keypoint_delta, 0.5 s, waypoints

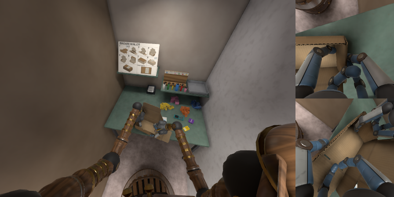R 65 927 449, -58 75 32, 38 -10 92, 136, tips 0 -79 178, -13 0 156, 0 77 178, -45 -1 177. L -98 932 533, -4 99 10, -95 -1 -32, 0, tips 0 16 180, 48 -3 183, 1 29 111, -16 0 179. Base. Head -8 47. Camera 973, 0 74 68, 100 0 0

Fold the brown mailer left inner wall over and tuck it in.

R501508499502495515490498487t500505500i500500500m501489499r483498503 L508516496491498502491499502t500498499i493505499m498495506r502500499 B500500500
